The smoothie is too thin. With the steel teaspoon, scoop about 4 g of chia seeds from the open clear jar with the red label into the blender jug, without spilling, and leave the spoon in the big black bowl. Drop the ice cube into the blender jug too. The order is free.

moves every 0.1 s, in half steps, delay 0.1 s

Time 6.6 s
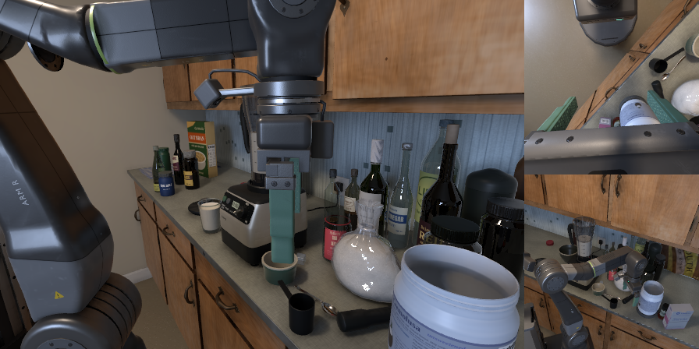C515 R507536320500600500517500598110e416472332

hold
R500504500
R500518500e500518500
R500534500e500536500
R500548500e500544500
R500552500e500542500
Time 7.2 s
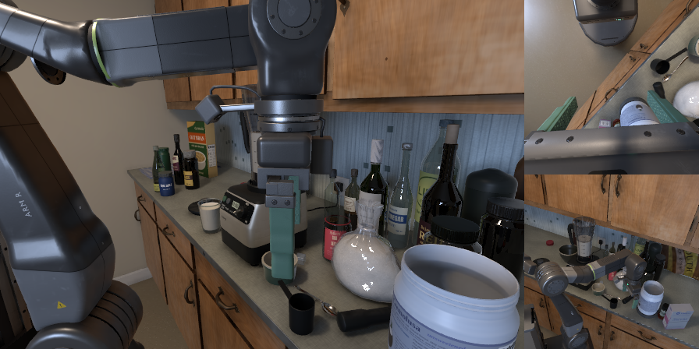C515 R507542320500600500517500598110e416476332

R500548500e500542500
R500542500e500542500
R500540500e500542500
R500536500e500542500
R500526500e500540500
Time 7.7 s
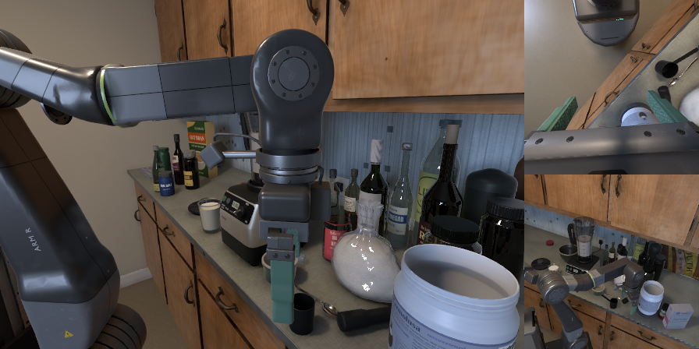C515 R507554321500600500517500598110e416487332

hold
hold
hold
hold
hold
R502504510501496498460
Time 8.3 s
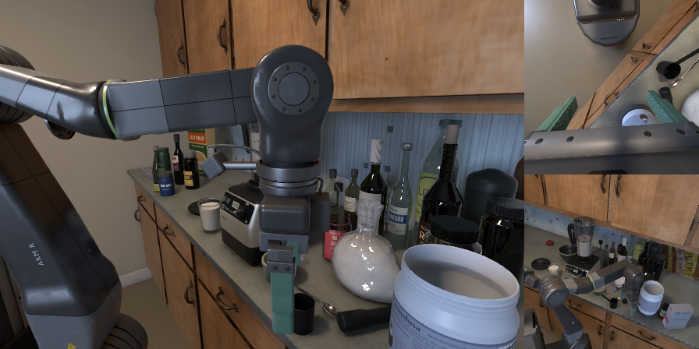C515 R507556321500600500517500598110e416492332

R505508522503492497460
R507514541504484495460
R511520557507478495460
R514526575508472494460
R516528585509468492500
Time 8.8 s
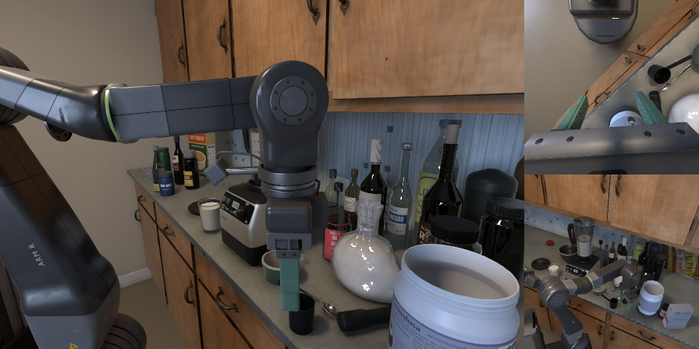C515 R509559329502600503506497600067e415492330

R515530590509464492500
R517530591511464491500
R517532591511466491500
R517530591511466491500
R516530592511464491500
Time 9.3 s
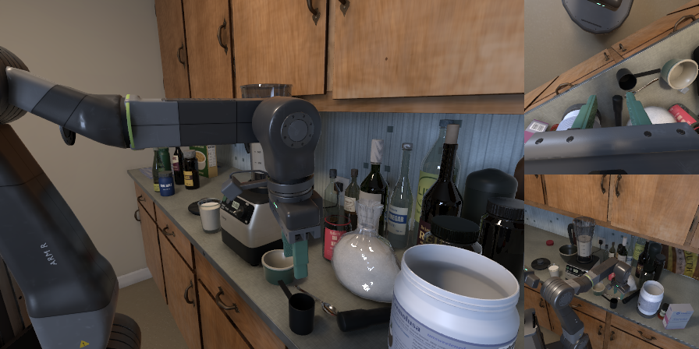C515 R513567352507599513475489596045e419492327

R514530591511464491500
R515530590511466491500
R515530590511466491500
R517530591511464491500
R516528592512464492500
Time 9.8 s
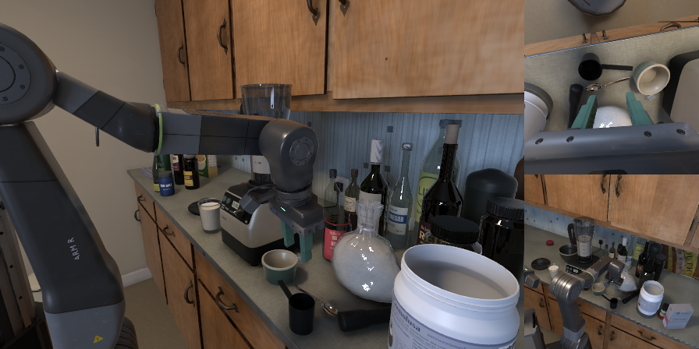C515 R517575377509597524445485582045e429491330

R514530591512466492500
R515530590511466491500
R515528587511466491500
R513526583509468492500
R513522571508472494500
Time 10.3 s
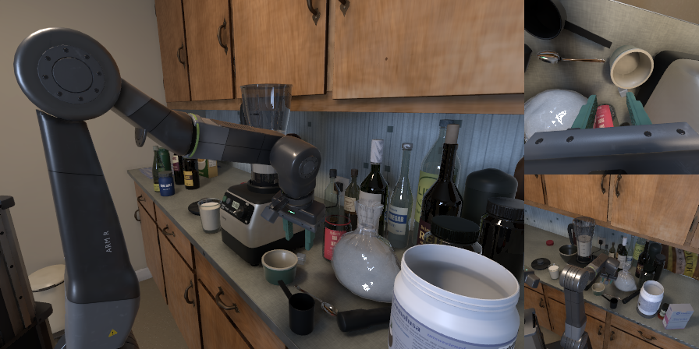C515 R520583401507593535421484559045e442491339

R509518557508478494500
R506512536507484495500
R503506521503490497500
R501502508501496498500
hold
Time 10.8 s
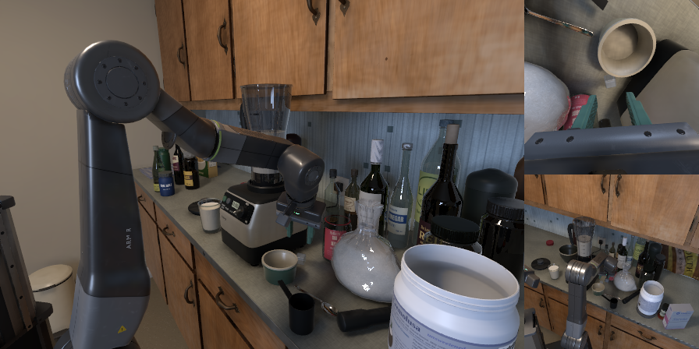C515 R523588415504591541410485542045e449493347

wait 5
R500498497
hold
hold
hold
R499504502
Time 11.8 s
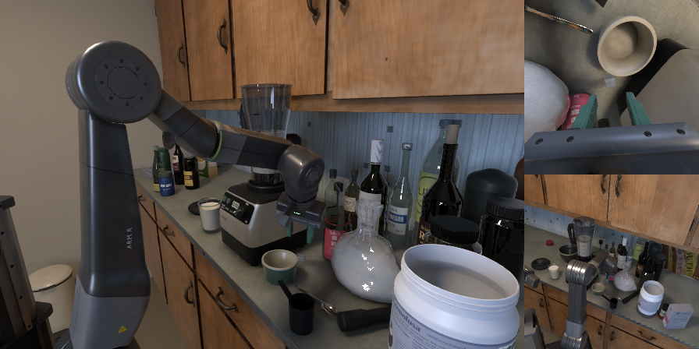C515 R523588415504591541410485542045e449493347

R499512504
R501524508500498500500
R502534513
R504546517500498500500
R504552520
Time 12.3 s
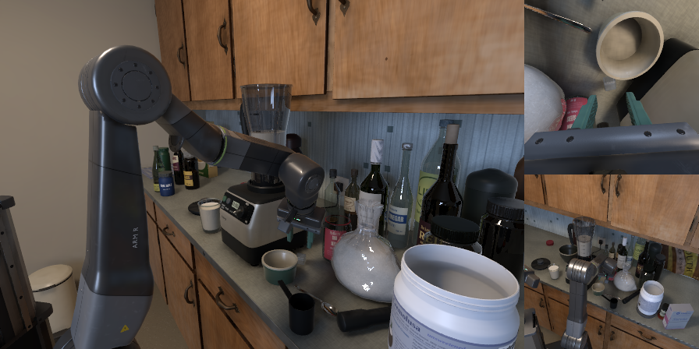C515 R523594418503591541410485541045e452494350

R504550520500498500500
R503544518
R503536515
R501528511
R499518507
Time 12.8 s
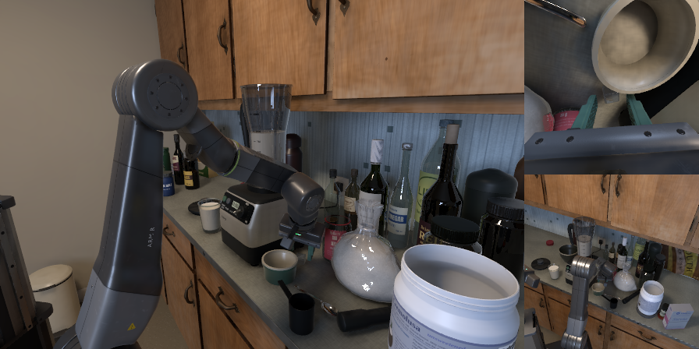C515 R524606423503591541409485540045e459497358

R500510503
R500504500
hold
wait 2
R498498499501500498495
hold
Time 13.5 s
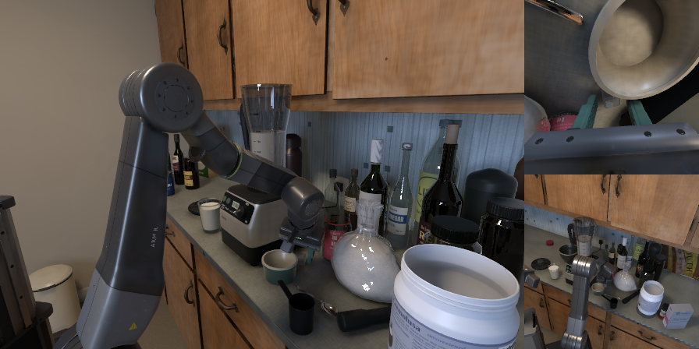C515 R524608424503591541409485540045e461498359

R498498499500500500500
R500498497500500500495
hold
R500498497500500500495
R498498499
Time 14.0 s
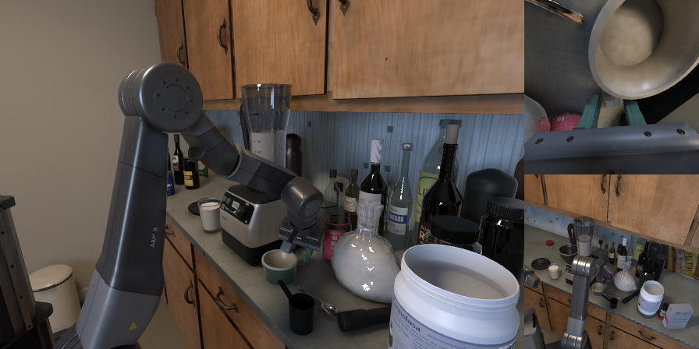C515 R524608424503591542409485540035e460498359

R498498499500500500495
hold
R500498497500500500495
hold
hold
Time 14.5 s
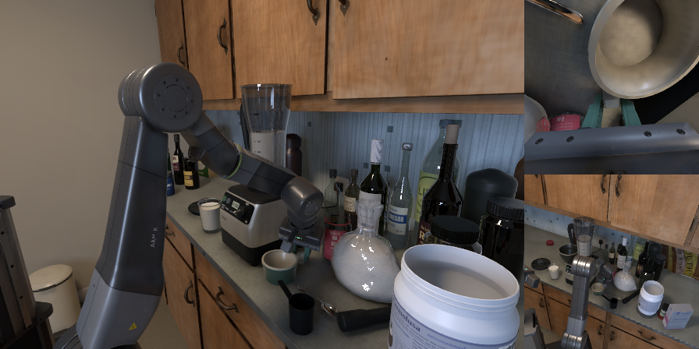C515 R524608424503591541409485540025e460498359

R497500497500500500505
hold
R498498499
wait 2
R498492496
R500484494
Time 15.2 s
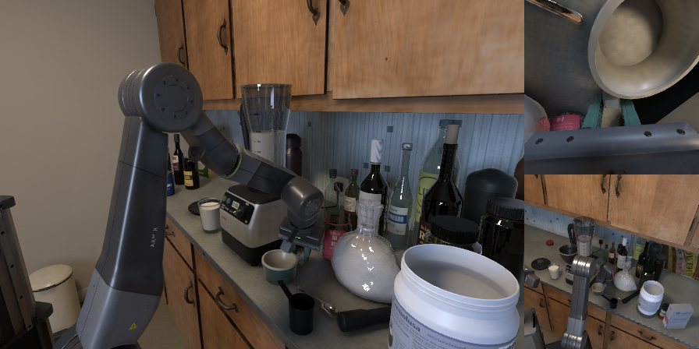C515 R524608424503591541409485540025e460498359

R499472492
R498460490
R496444489
R495432488501502498500
R493422489501506498500
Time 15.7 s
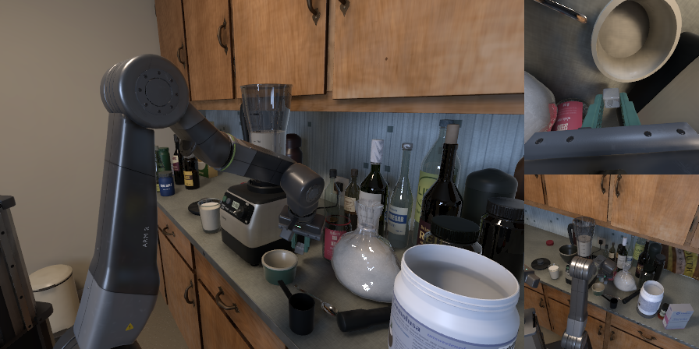C515 R524598422504591541409485540025e456496355

R492414491500510497500
R488406492498512496500
R485400493500514494500
R487396494501514496500
R487394494501516496500
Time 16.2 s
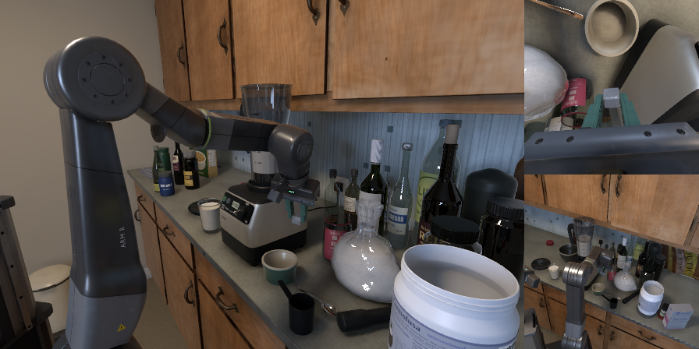C515 R521573420511591540414489549025e445492344

R485394495500516494500
R485394495500516494500
R487396494500516494500
R487396494500516494500
R485394495502514494500
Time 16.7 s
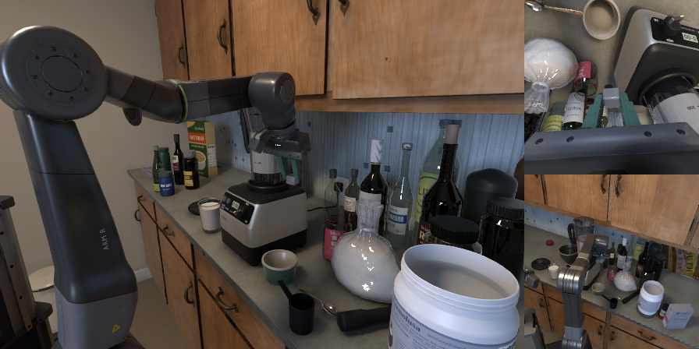C515 R518545419522590538422493562025e436491336

R487394494502514494500
R485394493500516494500
R487394494500516494500
R485396495500516494500
R487396494500516494500
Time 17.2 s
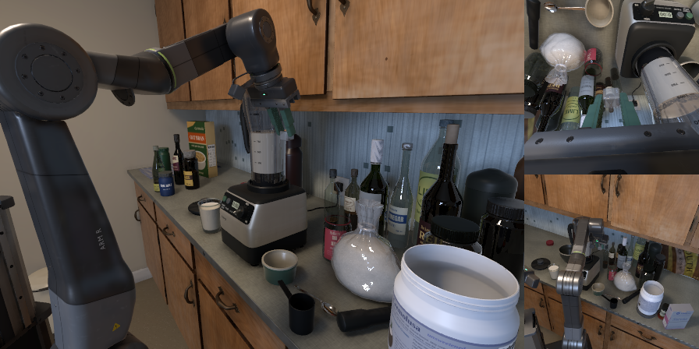C515 R514516417532588534431497572025e434491333

R486398498501514496500
R485404505502514494500
R483414520504512493500
R479422534505508491500
R477434551506504490500
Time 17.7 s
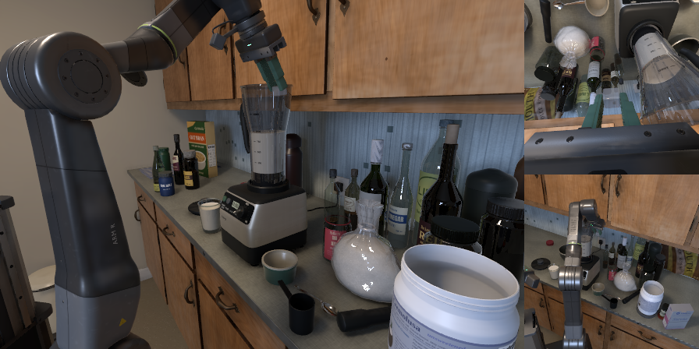C515 R509491420541586531441499581025e437491340

R474446564508502488500
R474458573508500488500
R476468574508500488500
R484486568508500491500
R492502559507500492500
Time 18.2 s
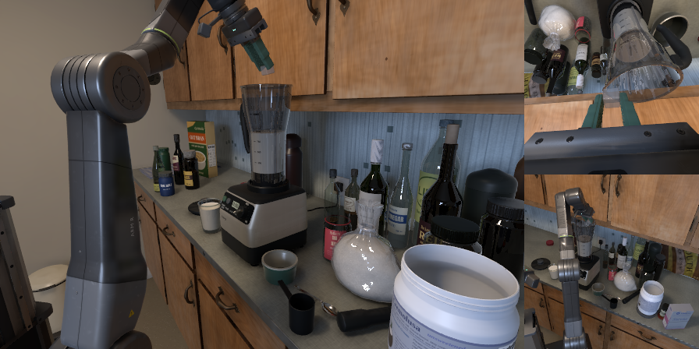C515 R503479438550579535442500582025e441494356

R499520547
R506532539
R510542535501498498500
R511544533
R508538525
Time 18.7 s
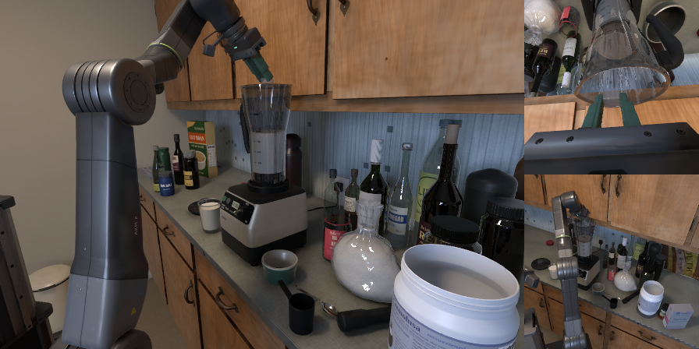C515 R503486450552577537442500581025e441495361

R507530519
R507518511
R503510505
R502504501
hold
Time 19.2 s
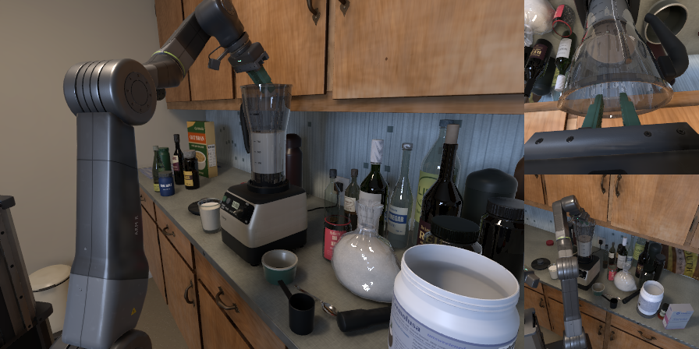C515 R505492455552577537442500581025e441495362

hold
hold
R500500497500500500510
R500500497500500500509
hold
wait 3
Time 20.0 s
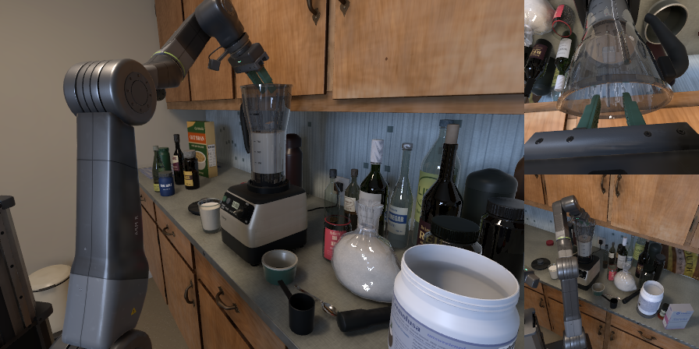C515 R505493455552577537442500581034e441495362

hold
hold
hold
hold
hold
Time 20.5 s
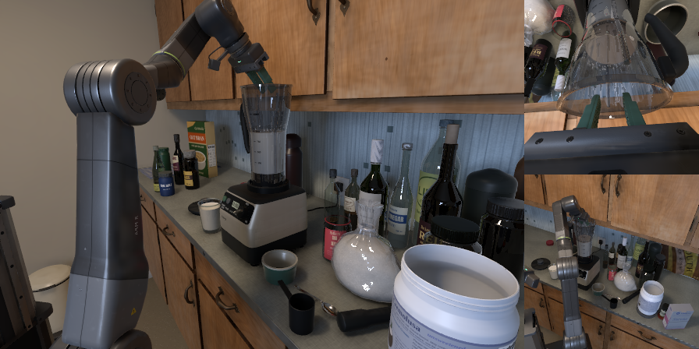C515 R505493455552577537442500581034e441495362

hold
hold
hold
R495492493
R489486488499498502500
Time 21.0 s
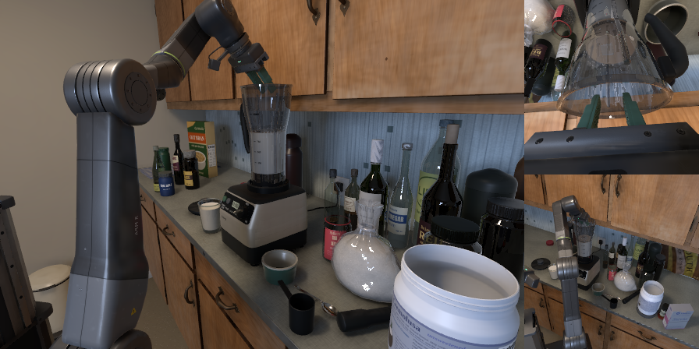C515 R505493455552577537442500581034e441495362

R479474482499492502500
R470466477499488502500
R462462465496484505500
R461468453495482506500
R469484441492478509500
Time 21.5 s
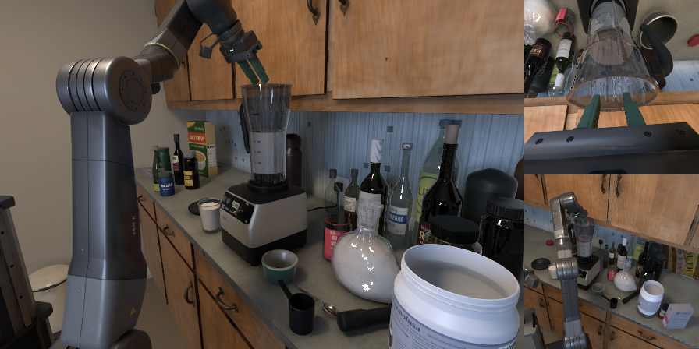C515 R498486450548578540435500576034e440494359

R473502430489474509500
R480518419487472510500
R483530412485472511500
R491542416484472513500
R497550424482470511500
